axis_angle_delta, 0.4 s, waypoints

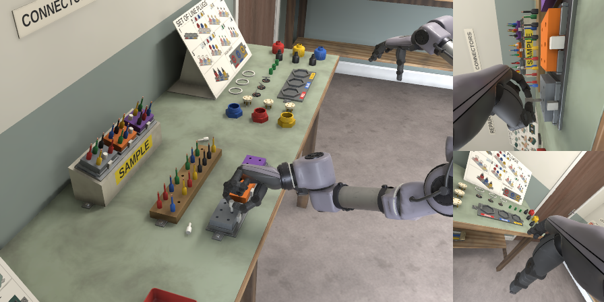R 514 -233 142, 23 0 -97, 97 -10 23, 96, tips 15 -12 123, 26 105 124, 5 106 125, -16 106 122, -40 102 103. L 392 548 58, 4 85 -53, -96 -11 -26, 1, tips 15 -34 108, 22 -55 109, 5 -45 63, -12 -43 56, -28 -40 51. Base. Camera -255 1095 786, 64 -53 -56, -64 -77 0

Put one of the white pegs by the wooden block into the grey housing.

right position: 0.0 0.0 0.0
left position: 0.0 -0.1 -0.5; rotation: -0.47 0.13 0.87 0.2; gripper: 0.0; thumb: 0.2 -1.0 -0.4; index: 0.0 0.9 -0.5; middle: 0.0 0.0 0.0; ring: 0.0 0.0 0.0; little: 0.0 0.0 0.0
